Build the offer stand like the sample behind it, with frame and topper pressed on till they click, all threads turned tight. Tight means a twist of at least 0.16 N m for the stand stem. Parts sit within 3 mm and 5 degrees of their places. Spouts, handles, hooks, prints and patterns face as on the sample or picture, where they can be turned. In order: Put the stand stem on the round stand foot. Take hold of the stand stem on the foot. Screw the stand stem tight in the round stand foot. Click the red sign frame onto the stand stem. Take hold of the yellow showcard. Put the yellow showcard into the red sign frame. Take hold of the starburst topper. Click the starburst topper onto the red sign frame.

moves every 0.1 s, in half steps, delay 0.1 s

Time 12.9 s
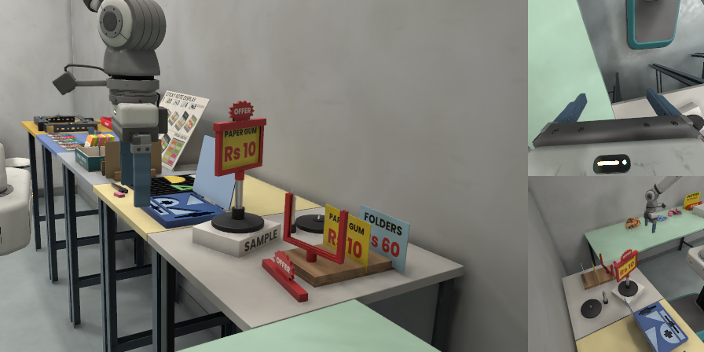C513 R458549424500600500459500591110e394433461

hold
R500494500
R500480500e500482500
R500464500e500464500
R500452500e498454501
R500450500e496456502
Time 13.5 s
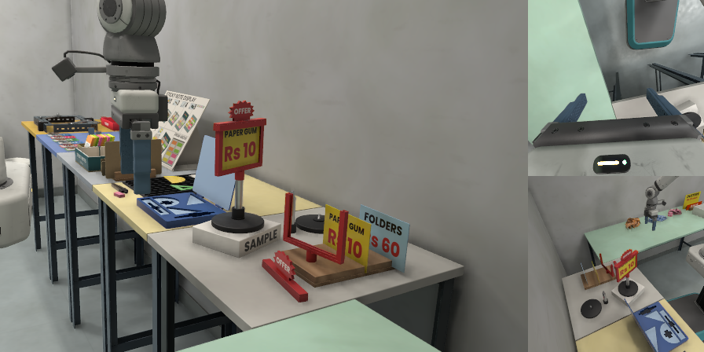C513 R458543424500600500459500591110e394429461

R500454500e498458501
R500458500e500458500
R500468500e505460498
R500482500e507472497
hold
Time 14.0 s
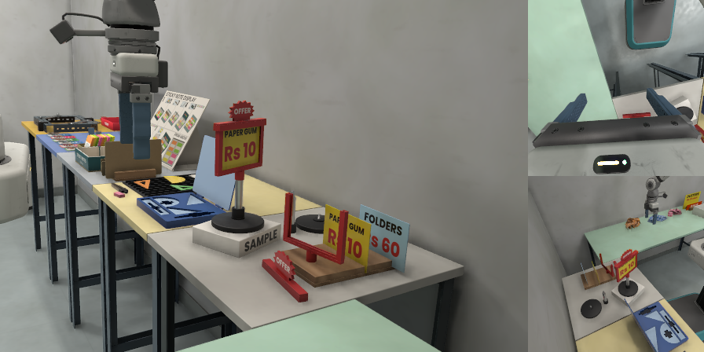C513 R458532424500600500459500591110e394418461

hold
hold
hold
hold
B504500503
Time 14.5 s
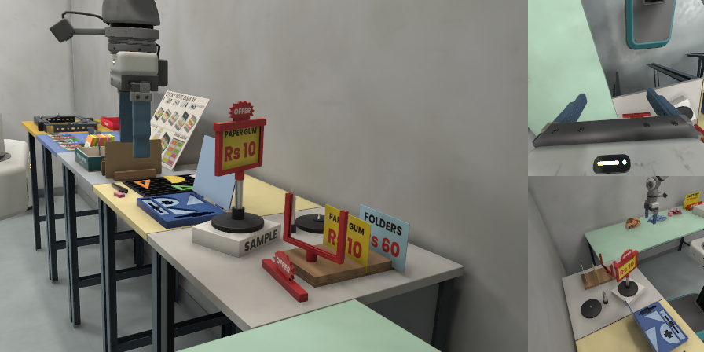C513 R458532424500600500459500591110e394417461

B513500509
B524500517
B534501526
R504502505 B541501533
B544501539
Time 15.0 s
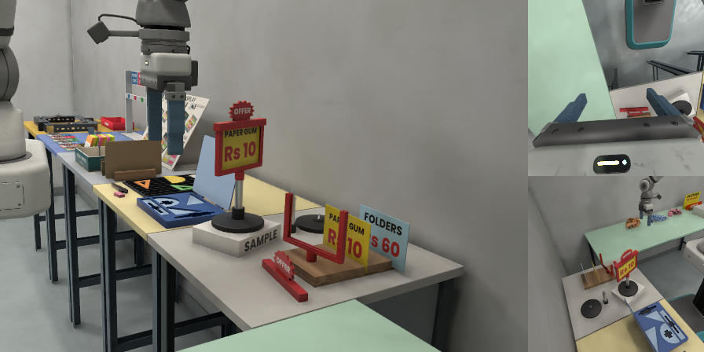C513 R470532432500600500457500590110e403417466

B545502542
B543502541
B537502537
B528503530
B518504521
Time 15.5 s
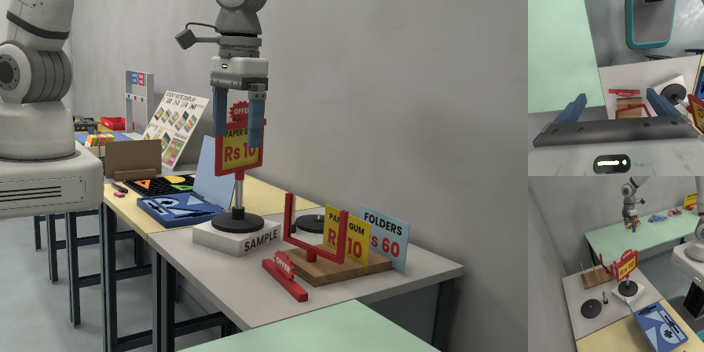C513 R494532454500600500447500585110e424417480

hold
R497498497
hold
hold
hold
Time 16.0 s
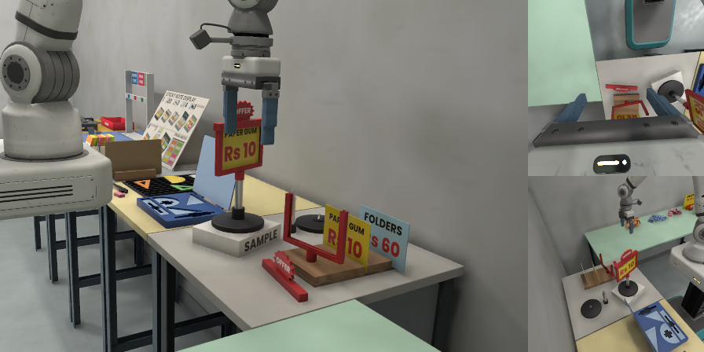C513 R497532457500600500445500584110e428417484

hold
hold
hold
R501498502500500500460 B500500500
R506492508500500500460
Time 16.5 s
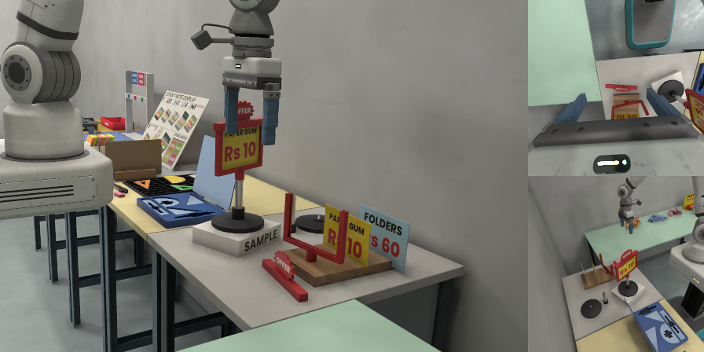C513 R497532458500600500445500584110e428417484

R513488520501498502460
R532492543501492502460
R550500563500484500460
R561508574500474500460
R561514576500468500464
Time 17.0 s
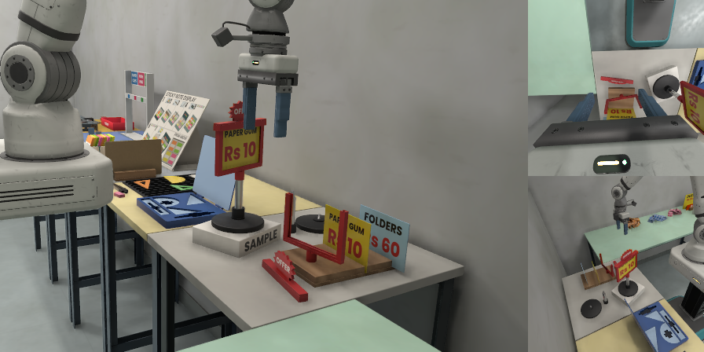C513 R505531468500600500439500579076e431417487

R560518577500464500500
R556518578502462499500
R552520580502462499500
R550522581501462497500
R547524582501462497500
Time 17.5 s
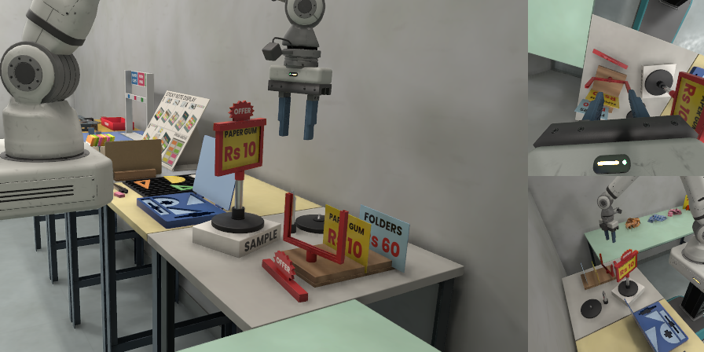C513 R520536489499600500416500554044e444423493

R541524585500464500500
R536526587500464500500
R529528588502462499500
R520530590502462499500
R511530591502464499500
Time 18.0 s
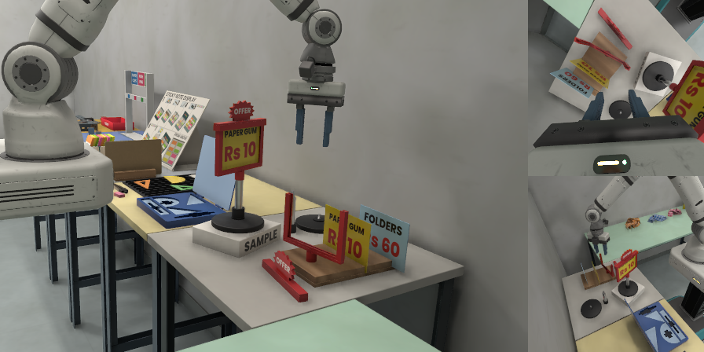C513 R530543512500600500402500522044e454429502

R502532591500464500500
R495534589500462500500
R484538588502462499500
R475542583502464499500
R468548577500466500500
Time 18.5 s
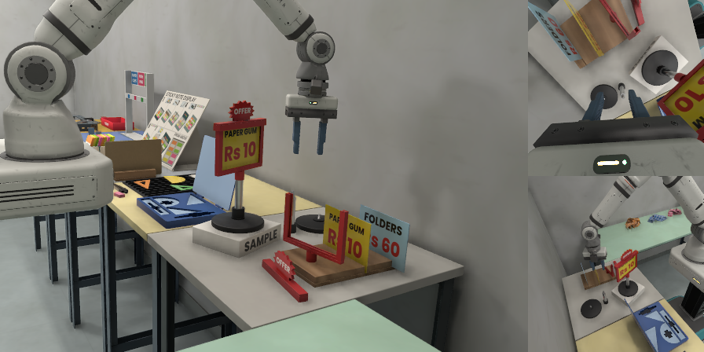C513 R529552536500600500401500488044e459435514

R466556572500472500500
R470560552502482499500
R479556531502490499500
R489542514
R495528504
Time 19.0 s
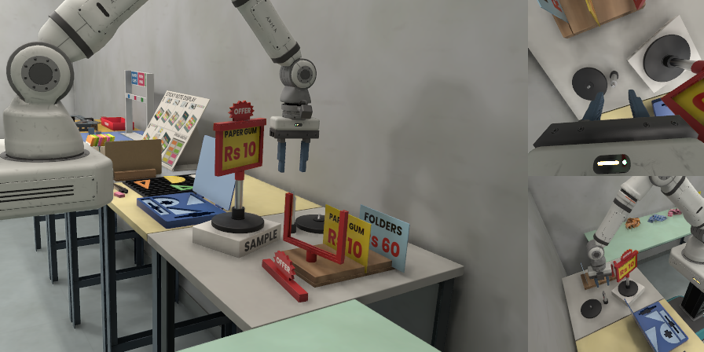C513 R521567550500600500405500469044e461441524

R500514500
hold
hold
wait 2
R506510499
R511526500
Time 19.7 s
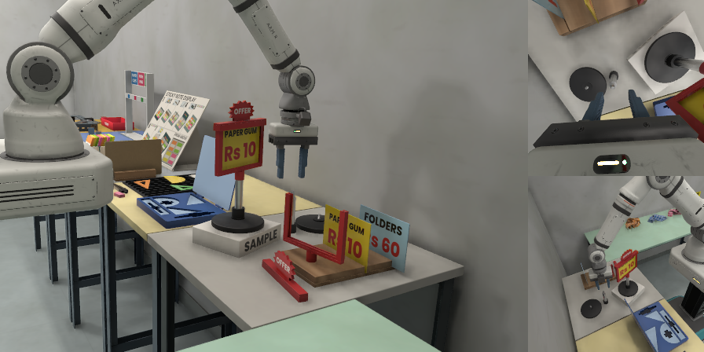C513 R521570550500600500405500469044e463443525

R511548500
R509564500
R503574501
R500574500
R500564500500500500500
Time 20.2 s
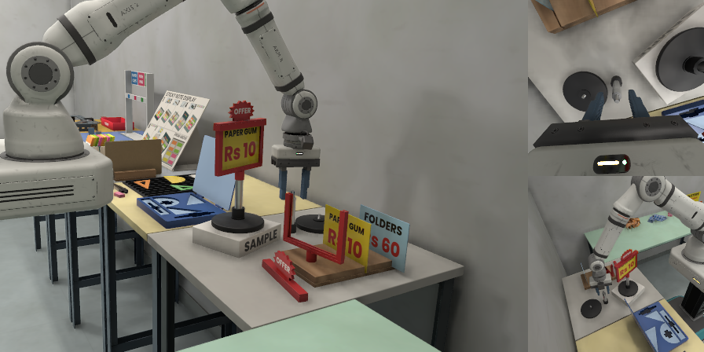C513 R523585550500600500405500469044e470451528

R500550500
R500534500
R499520498
R500508500
R500502500
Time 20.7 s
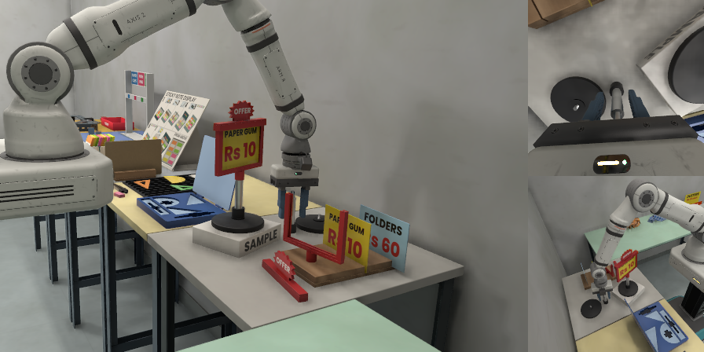C513 R523595550500600500405500469044e475460530

hold
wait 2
R497500499
R496500500500500500460
R498500501500500500460
R498500501500500500460
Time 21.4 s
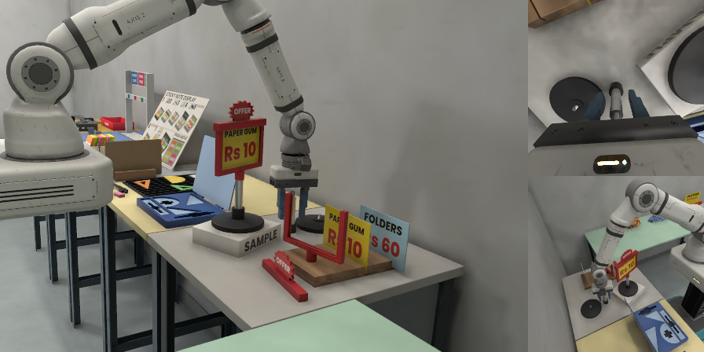C513 R523596550500600500405500469044e475460530

hold
R499500498500500500466
hold
hold
hold
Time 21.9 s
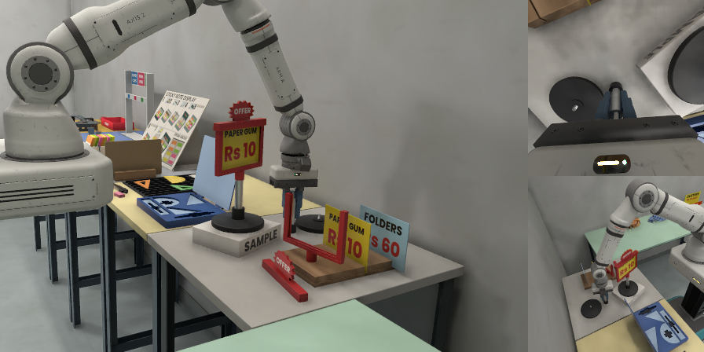C513 R523596550500600500405500469017e475460530

R500498500
R500486500
R503470497500496500500
R517460484500480500500
R536456467500462500500
R551462458500442500500
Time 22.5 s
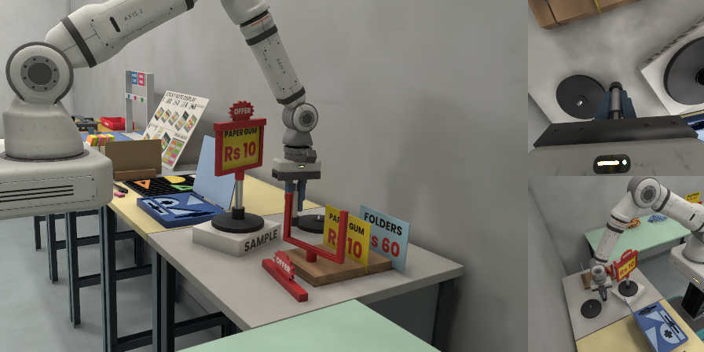C513 R525590548500600500408500460017e474457528

R560466458500428500500
R562472473500424500500
R563474494500426500500
R547478528500424500500
R527482558500422500500
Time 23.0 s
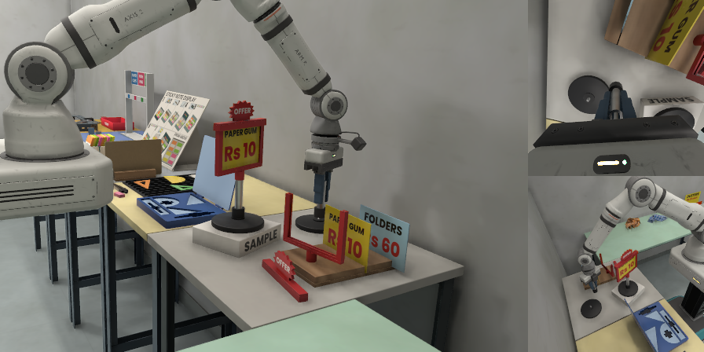C513 R541581542500600500451500413017e477458522

R509488577502420499500
R500496581502424499500
R496510571502438499500
R497520558500456500500
R497526534500478500500
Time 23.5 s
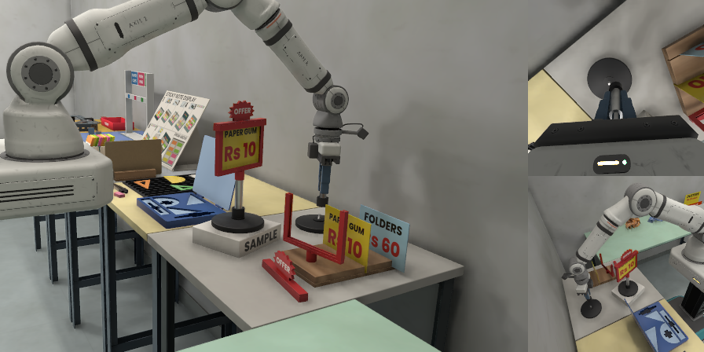C513 R543581561500600500513500401017e476463531

R499524512
R500514500
hold
hold
hold
hold
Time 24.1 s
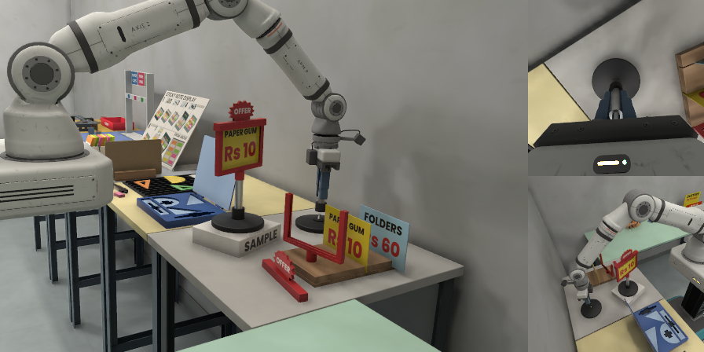C513 R543585564500600500519500402017e477467534

hold
R498506501
R497510499500498500500
R497512499
R499510498
R500510500
R500510500
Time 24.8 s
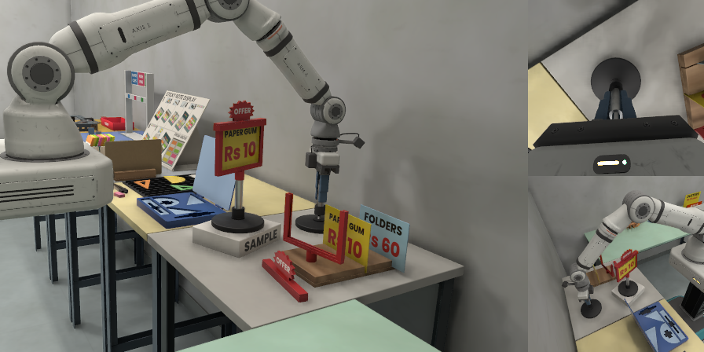C513 R542588564500600500520500402017e478468534

R500510500
R500510500
R502504499
hold
hold
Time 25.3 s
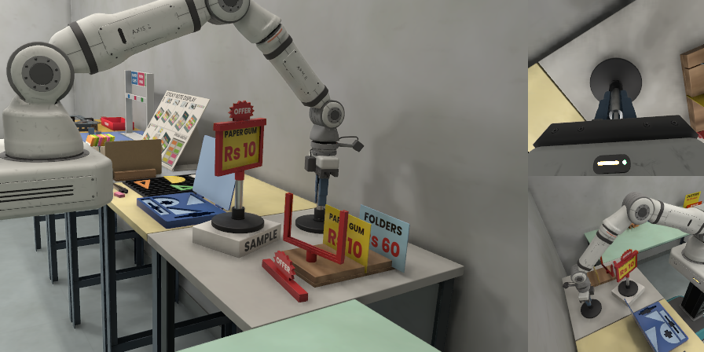C513 R542590564500600500520500402017e478470534

R502502499500546500500
R502502499500594500500
R502502499500614500500
R502504499500614500500
R502504499500614500500
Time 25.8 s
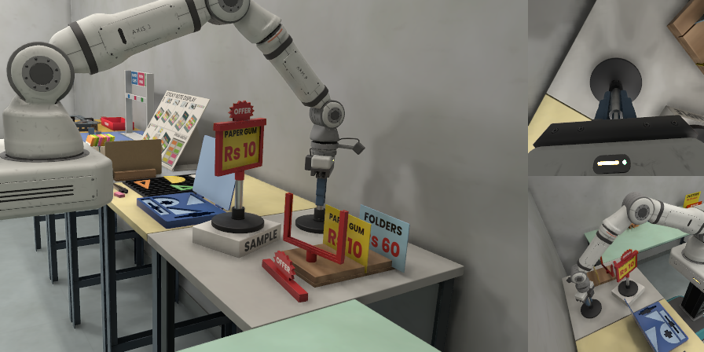C513 R542590564500600500467500406017e478469534

R502504499500614500500
R502504499500614500500
R502504499500614500500
R502504499500614500500
R502504499500614500500
